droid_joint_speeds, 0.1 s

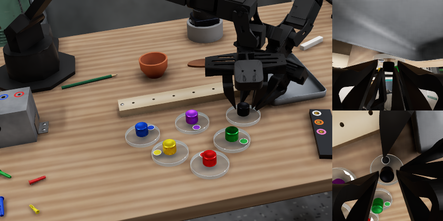R joints 53 49 49 0 81 68, 400 -22 753, 0 0 -100, 26 97 0, 32. L joints 56 29 108 -1 -12 1, 381 0 742, 46 -68 -58, 83 56 0, 36. Camera 1090 -263 1258, -81 10 -57, 18 98 -9

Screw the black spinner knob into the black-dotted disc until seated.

[0.00, 0.00, 0.00, 0.00, 0.02, -2.11, 0.52, 0.00, 0.00, 0.00, 0.00, 0.00, 0.00, 0.45]
